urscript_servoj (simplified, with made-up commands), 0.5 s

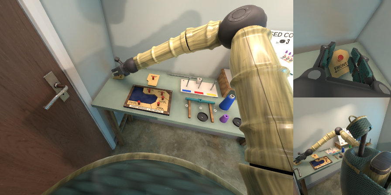R joints 112 2 54 92 38 19 90, 810 328 852, 50 65 -58, 79 -61 1, 49. Torso joints 512. Camera 128 12 1359, 66 10 -74, 15 -99 0
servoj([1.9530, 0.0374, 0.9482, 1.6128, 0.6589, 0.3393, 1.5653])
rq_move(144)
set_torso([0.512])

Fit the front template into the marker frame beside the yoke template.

servoj([1.9322, 0.0299, 0.9534, 1.5956, 0.6464, 0.3452, 1.5638])
rq_move(173)
